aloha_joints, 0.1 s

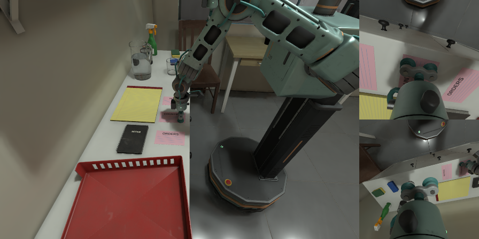R joints 154 34 57 119 72 -48 -12, 408 -214 345, 0 0 -100, 0 100 0, 40. L joints 120 -13 13 98 5 -22 16, 522 99 2, -1 1 -100, 0 100 1, 0. Torso joints 646. Camera 515 681 545, 2 -72 -69, -100 -5 3
[2.089, -0.228, 0.222, 1.707, 0.095, -0.377, 0.271, 0.00, 2.687, 0.585, 0.994, 2.082, 1.251, -0.831, -0.211, 1.00, 0.646]

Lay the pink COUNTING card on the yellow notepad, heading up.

[2.142, -0.222, 0.234, 1.733, 0.094, -0.402, 0.274, 0.00, 2.689, 0.586, 0.995, 2.085, 1.252, -0.832, -0.210, 1.00, 0.646]
